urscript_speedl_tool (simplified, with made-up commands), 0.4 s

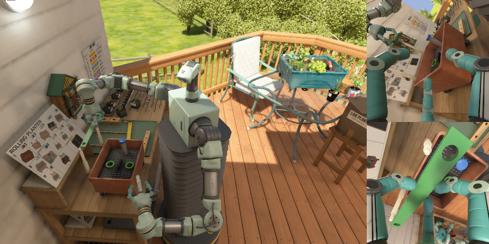R -497 785 988, 0 100 0, 100 0 -6, 30, tips 0 -28 133, 16 11 132, -19 12 131. L -218 922 684, -31 0 95, 82 50 27, 67, tips 0 42 146, 36 -21 147, -36 -21 146. Base. Camera 1999, 0 61 79, 100 -1 0

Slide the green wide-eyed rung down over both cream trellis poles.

right: speedl(in_tool([-0.029, -0.025, 0.022, -0.13, -0.18, 0.02]), a=5)
right: rq_move(227)
right: set_thumb([0.000, 0.000, 0.000])
right: set_index([0.000, 0.000, 0.000])
right: set_middle([0.000, 0.000, 0.000])
left: speedl(in_tool([0.000, 0.000, 0.000, 0.00, 0.00, 0.00]), a=5)
left: rq_move(134)
left: set_thumb([0.000, 0.000, 0.000])
left: set_index([0.000, 0.000, 0.000])
left: set_middle([0.000, 0.000, 0.000])
set_base([0.000, 0.000, 0.000])
